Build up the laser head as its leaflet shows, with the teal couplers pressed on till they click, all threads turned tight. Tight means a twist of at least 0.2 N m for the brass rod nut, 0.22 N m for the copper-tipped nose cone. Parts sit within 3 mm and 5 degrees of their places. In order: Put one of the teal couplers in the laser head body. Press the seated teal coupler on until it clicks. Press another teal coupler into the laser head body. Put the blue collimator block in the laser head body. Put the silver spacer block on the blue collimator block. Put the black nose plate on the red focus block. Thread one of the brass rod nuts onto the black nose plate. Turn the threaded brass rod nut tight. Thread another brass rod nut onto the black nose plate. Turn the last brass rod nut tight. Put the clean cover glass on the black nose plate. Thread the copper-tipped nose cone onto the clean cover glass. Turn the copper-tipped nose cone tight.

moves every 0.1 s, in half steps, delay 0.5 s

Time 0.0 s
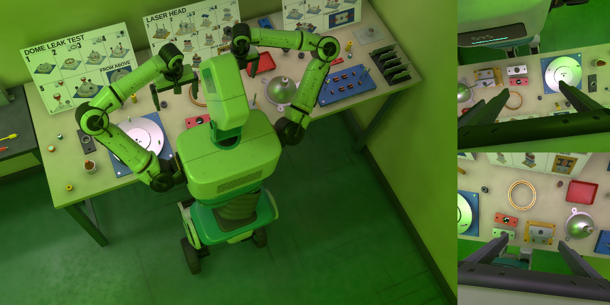C565 R524854487500600500593500537128e598800486 L469838451500600500407500462128e413785403

hold
R500494500 L500494500
R500482500e500482500 L500482500e500482500
R500466500e500464500 L500466500e500464500
R500454500e500456500 L500454500e500456500
R500450500e499456499 L500450500e503456500
R500454500e499458499 L500454500e503458500
R500458500e500460500 L500458500e500460500
R500460500e500460500 L500460500e499460501
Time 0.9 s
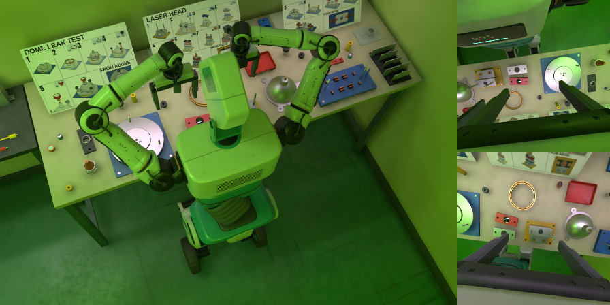C565 R524849487500600500593500537128e598796486 L469834451500600500407500462128e413781403

R500462500e500460500 L500462500e499460501
R500472500e501462501 L500470500e497462500
R500486500e501476501 L500486500e497474500
hold
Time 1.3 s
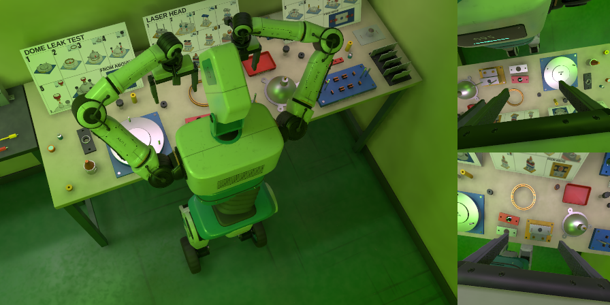C565 R524839487500600500593500538128e598787486 L469824451500600500407500462128e413772403

L500500500
hold
hold
hold
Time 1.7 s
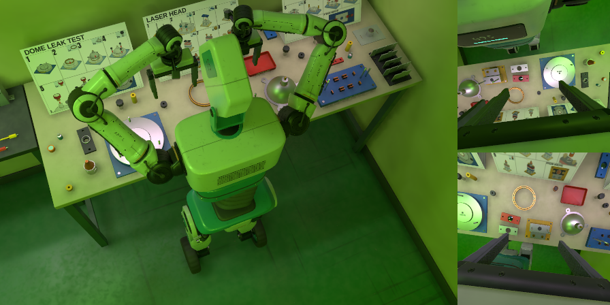C565 R524833486500600500593500537128e598779486 L469817451500600500407500462128e413764403

L497500505501498499500
L490500522503492495500
L476500545505482488500
L455502570505470482500e462540515
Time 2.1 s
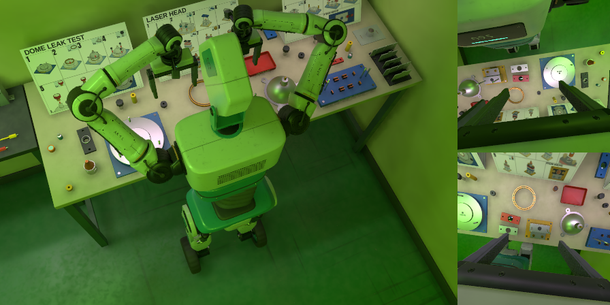C565 R524833487500600500593500537128e598780486 L469817451500600500407500462128e413764403

L429510592507458478500e450556515
L400524607507446475500e443566511
L367544613506434473500e439578503
L329572606503424476500e438588496
L295604586498416483500e441594485
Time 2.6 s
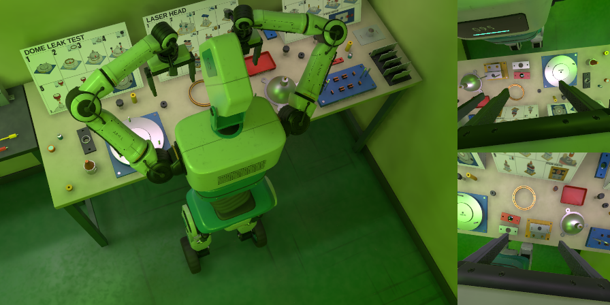C565 R524833486500600500593500537128e598780486 L465817458506600503412507454128e408769405

L272634550492412491500e446596476
L259658506486412496500e454594466
L260670462481414503500e463586458
L275670419478420509500e470576451
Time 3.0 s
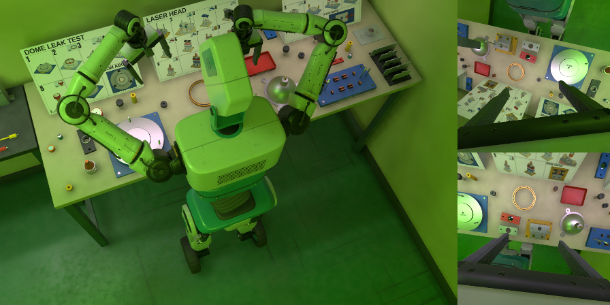C565 R524833487500600500593500537128e598780486 L441825481522597513443524422128e395786406

L304656388477430513500e478564448
L337632374475440514500
L374602379478454514500
L412570404484468512500
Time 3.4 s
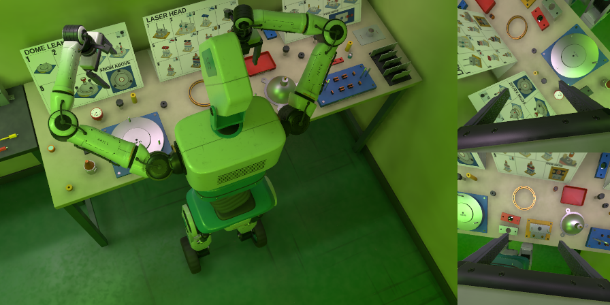C565 R524833487500600500593500537128e598780486 L391855488519597518504518402128e385806400

L450538440491480508500
L480514475496492504500
hold
hold
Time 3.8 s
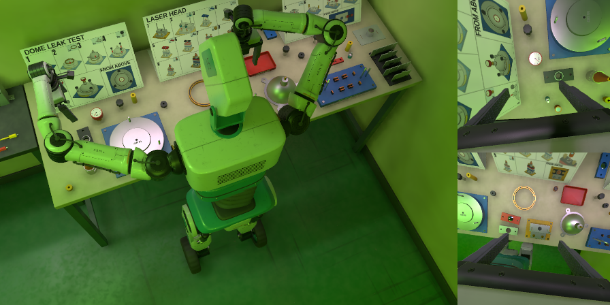C565 R524833486500600500593500537128e598779486 L352887463505600506550503414128e382817391

hold
hold
hold
L500516503500500500460
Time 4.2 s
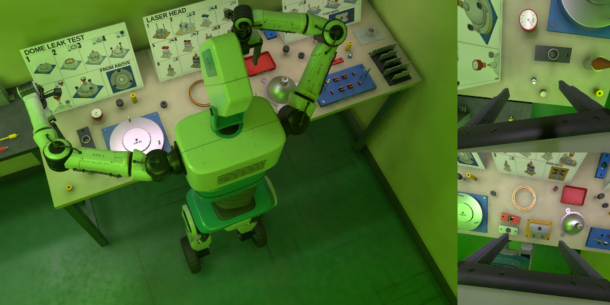C565 R524833486500600500593500537128e598779486 L343894452501600500560500420128e381819388

L499536501500500500460
L499558499500500500460
L500568500
L500566500501500501460
L500556500501500501460
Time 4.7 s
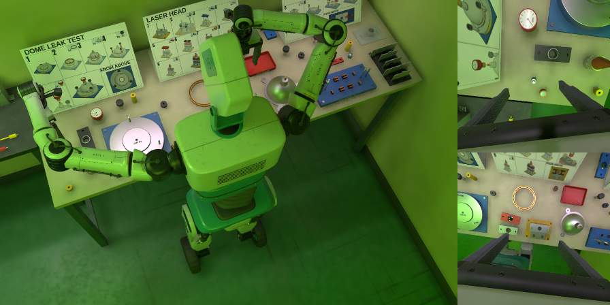C565 R524833487500600500593500537128e598779486 L343894452500600500560500420128e381819389

L500538500500500500460
L499530501500500500460
L496532504501500501460
L493536504
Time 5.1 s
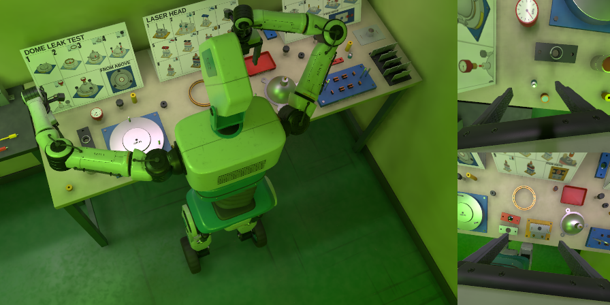C565 R524833487500600500593500537128e598779486 L343907452500600500560500420088e382823391

hold
hold
hold
L493528501
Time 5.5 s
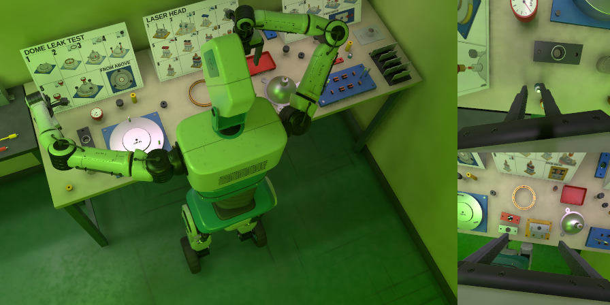C565 R525833486500600500593500538128e598779486 L344911452500600499561499420014e382824392

L493520501
L494512502
L494504502501500501525
L497504500500500500500
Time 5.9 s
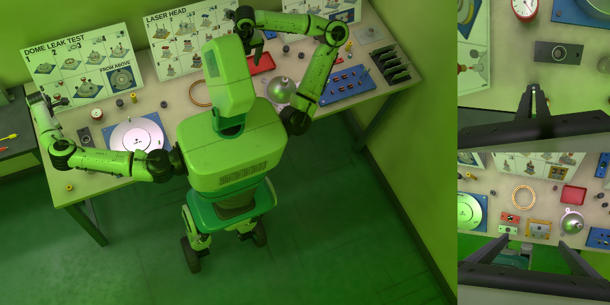C565 R525833486500600500593500537128e598780486 L343911452500600500561500420008e382824392

hold
hold
hold
L500498500
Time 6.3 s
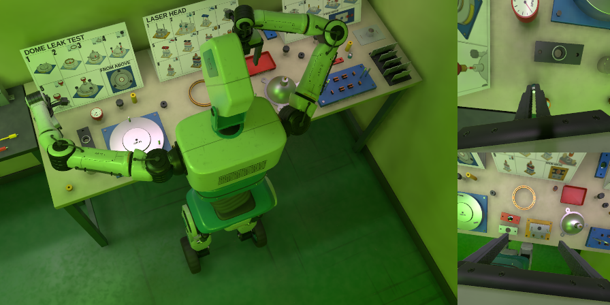C565 R524833486500600500593500537128e598780486 L343911452500600500560500420008e382824391

L500500500
L496508498
L493518495
L497520497
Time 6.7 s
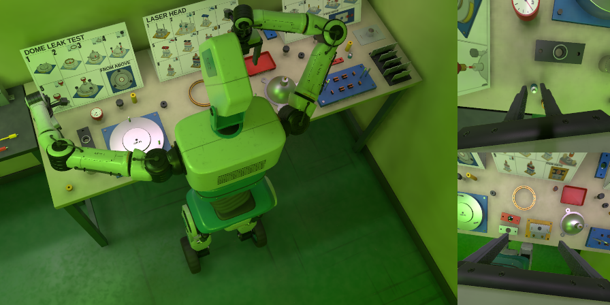C565 R524833487500600500593500537128e598779486 L343911452500600500560500420033e382824391

L499516499
L500510500
L500504500
hold
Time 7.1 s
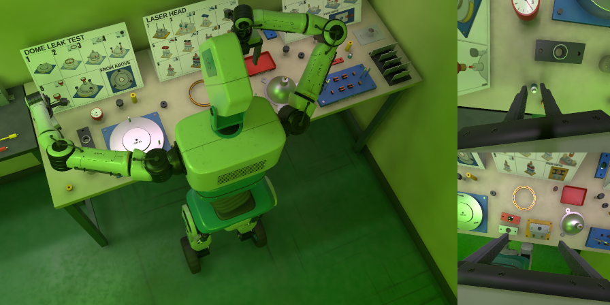C565 R524833487500600500593500537128e598779486 L342912452500600500560500420033e382825391

L500500500500500500467
hold
hold
hold
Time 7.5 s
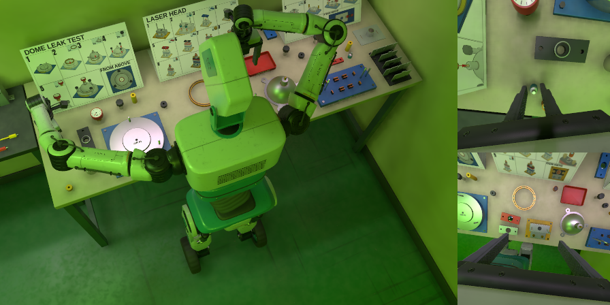C565 R524833487500600500593500537128e598779486 L342915452500600500560500420033e382826392

hold
hold
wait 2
L500478500
L500454500
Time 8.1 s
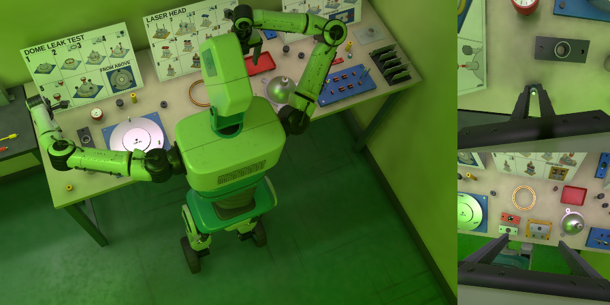C565 R524833487500600500593500537128e598779486 L342915452500600500560500420019e382826392

L500426500
L500406500
L500396500
L500402500
L499424499
L500450500
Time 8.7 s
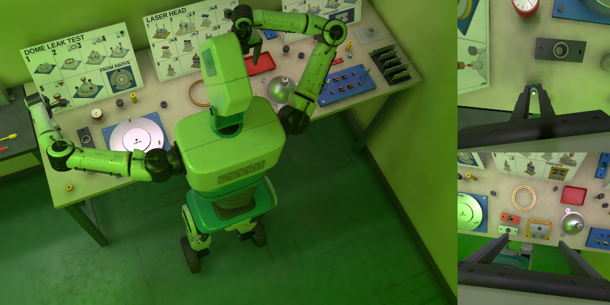C565 R524833487500600500593500537128e598779486 L342909452500600500560500420019e381823389

L500476500
hold
hold
hold
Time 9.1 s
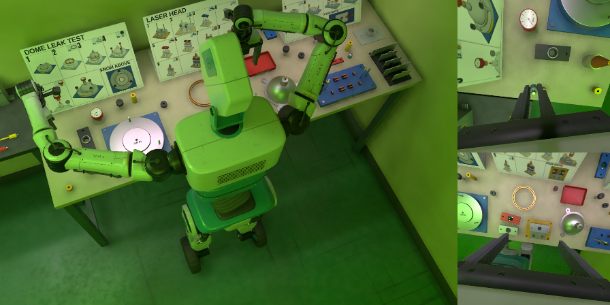C565 R524833487500600500593500537128e598779486 L342887452500600500560501420019e381817387

hold
hold
B500500504
B499500511
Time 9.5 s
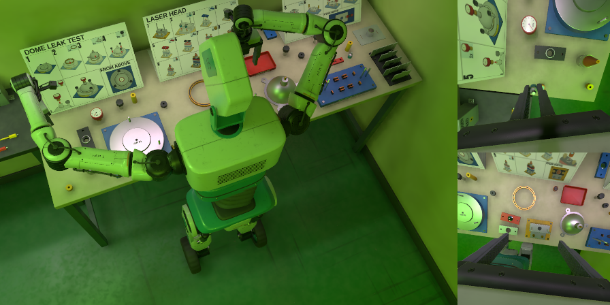C565 R524833487500600500593500537128e598779486 L342882452500600500560500420019e382816388

B497500519
B496500527
L500500497 B496500534
L500500497 B495500542
B494500548
R499500499 B494499554
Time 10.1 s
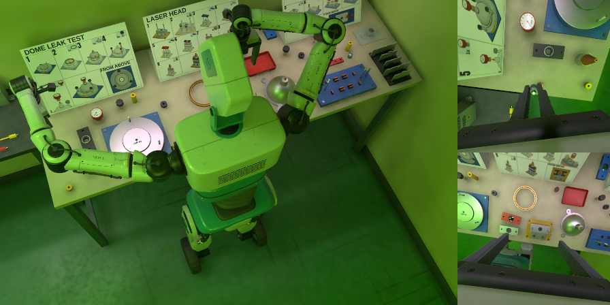C565 R521833486500600500592500540128e595779488 L340883446500600500563500422019e382816383

L500500497 B493499560
R499500501 B492500566
B492500570
B491499574
